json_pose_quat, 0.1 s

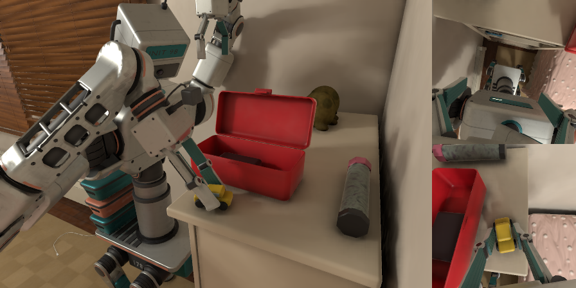R 556 -346 366, 52 14 -84, 26 -97 0, 41. L 336 71 572, 0 0 -100, 0 -100 0, 144. Camera 776 -701 635, -47 80 -38, 87 49 -5
{"right": {"position": [0.556, -0.346, 0.366], "rotation": [0.037, -0.951, -0.127, -0.279], "gripper": 0.041}, "left": {"position": [0.336, 0.071, 0.572], "rotation": [0.001, -1.000, 0.000, 0.001], "gripper": 0.144}}

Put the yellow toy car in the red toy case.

{"right": {"position": [0.553, -0.347, 0.378], "rotation": [0.041, -0.940, -0.126, -0.315], "gripper": 0.031}}
